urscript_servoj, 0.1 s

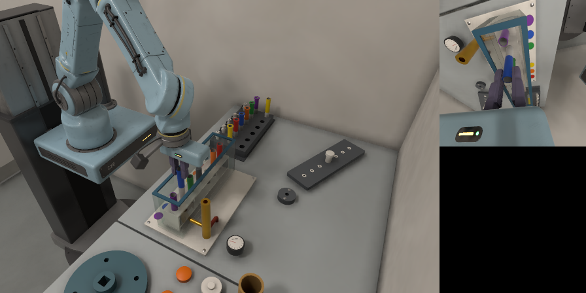R joints 7 25 -11 105 -10 59 -127, 523 -126 986, 0 0 -100, -100 0 0, 14. Torso joints 492. Camera 857 -538 1464, -38 69 -62, 88 48 0
servoj([0.1229, 0.4401, -0.1926, 1.8271, -0.1691, 1.0359, -2.2105])
rq_move(204)
set_torso([0.492])

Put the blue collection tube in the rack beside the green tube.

servoj([0.1241, 0.4522, -0.1889, 1.8393, -0.1580, 1.0078, -2.2025])
rq_move(220)
